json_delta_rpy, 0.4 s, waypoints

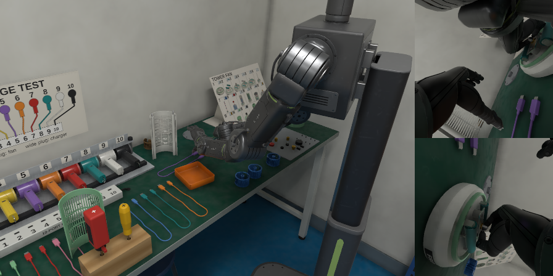R 489 -256 849, -11 -80 -59, 99 -14 0, 0, tips 14 30 90, 15 48 92, 5 37 59, -8 34 53, -18 33 48. L 565 -93 886, 65 -27 -71, -40 68 -62, 81, tips 13 10 103, 18 -89 104, 3 -90 105, -11 -90 102, -24 -88 86. Base. Camera -105 964 1582, 43 -76 -48, -86 -51 2

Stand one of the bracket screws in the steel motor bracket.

{"right": {"position": {"x": -0.6, "y": -1.6, "z": 0.2}, "thumb": {"thumb_x": 0.0, "thumb_y": 0.6, "thumb_z": -0.6}, "index": {"index_x": 0.2, "index_y": -1.6, "index_z": -0.6}, "middle": {"middle_x": -0.1, "middle_y": 0.0, "middle_z": -0.2}, "ring": {"ring_x": 0.0, "ring_y": 0.1, "ring_z": 0.6}, "little": {"little_x": 0.2, "little_y": 0.0, "little_z": -0.1}}, "left": {"position": {"x": 0.0, "y": 0.0, "z": -0.1}, "rotation": {"roll": 0.0, "pitch": -0.1, "yaw": 0.0}, "thumb": {"thumb_x": -0.1, "thumb_y": 0.0, "thumb_z": 0.0}}, "base": {"forward": -0.1, "left": 0.0, "turn_left": 0.0}}
